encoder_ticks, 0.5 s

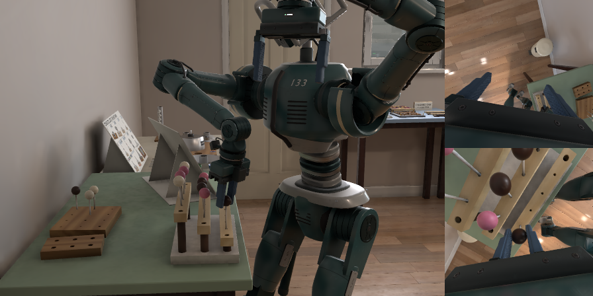R joints 103 4 -113 108 -83 77 0, 332 -4 149, 3 -21 -98, -99 -17 0, 29. L joints 152 50 -124 84 -65 103 -129, 451 352 508, 20 8 -98, 42 -91 1, 110. Torso joints 437. Base. Camera 1102 1010 567, -59 -78 -21, -80 60 -2
3225,2095,760,3281,1103,2926,2050,29,3774,2614,641,3004,1308,3218,584,110,437,0,0,2048

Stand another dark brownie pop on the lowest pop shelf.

3210,2091,743,3289,1075,2907,2071,27,3774,2614,641,3004,1308,3218,584,110,437,0,0,2048
